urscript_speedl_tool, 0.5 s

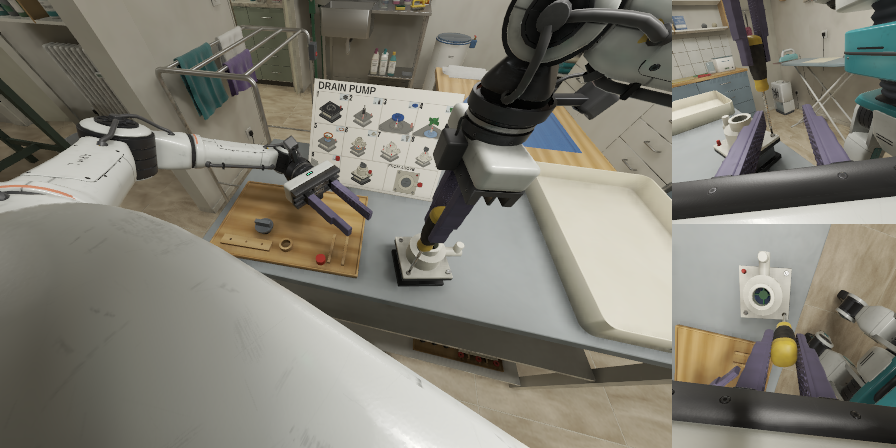R 163 291 220, 0 100 0, -8 0 -100, 29. L 42 362 288, 68 5 -73, -73 0 -68, 50. Base. Head 32 52. Camera 526, 0 79 61, 100 0 0

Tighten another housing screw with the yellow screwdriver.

speedl(in_tool([-0.004, 0.000, 0.000, 0.01, 0.00, -2.24]), a=5) # right
rq_move(218) # right
speedl(in_tool([0.000, 0.000, 0.000, 0.00, 0.00, 0.00]), a=5) # left
rq_move(156) # left
set_base([0.000, 0.000, 0.000])
set_head([0.00, 0.00])
